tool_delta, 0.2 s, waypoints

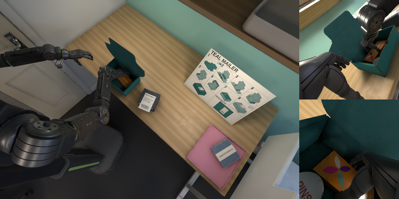R -195 919 515, 1 100 1, 75 -1 67, 68, tips 12 -2 104, 18 79 105, 4 79 106, -10 78 102, -22 71 93. L -415 795 556, 29 95 10, -90 31 -30, 79, tips 12 7 104, 18 -85 105, 3 -85 105, -11 -86 102, -23 -85 88. Base. Camera 1736, 1 94 34, 100 -1 0

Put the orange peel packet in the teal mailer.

R499499500500500500503t500500500i500503500m500503500r500503500l499505499 L500500500500500500499t500500500m500500500r500500500l500500500 B500500500
